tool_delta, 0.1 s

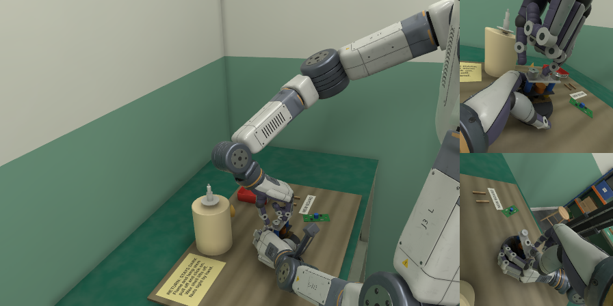R 78 572 815, 0 100 0, 98 0 21, 18, tips 13 23 124, 15 70 124, 7 43 74, -10 40 67, -21 39 59. L 101 660 842, 38 50 78, 82 20 -53, 88, tips 15 8 124, 21 -93 126, 4 -99 125, -12 -102 121, -28 -93 108. Base. Camera 696, -3 43 90, 100 6 0

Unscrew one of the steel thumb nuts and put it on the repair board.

R500500493501499525501t501499500i500500501m500500500r500500500l500500500 L500500500500500499485t499495501i500501500m499502500r500501500l500500500 B500500500
